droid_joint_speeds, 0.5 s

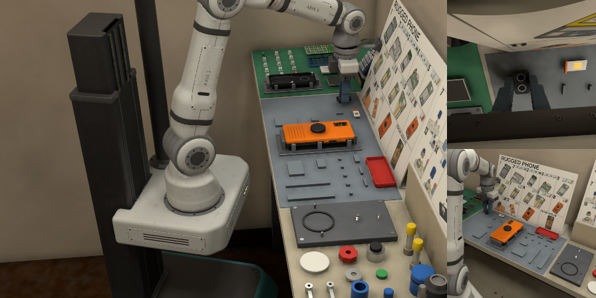R joints -39 11 106 0 63 21, 417 286 22, -1 0 -100, 30 -95 0, 23. Torso joints 246. Camera 584 -1363 930, -25 80 -55, 96 26 -6

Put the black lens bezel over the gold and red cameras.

[0.15, -0.16, 0.01, 0.00, 0.15, -0.15, 0.84, 0.000]
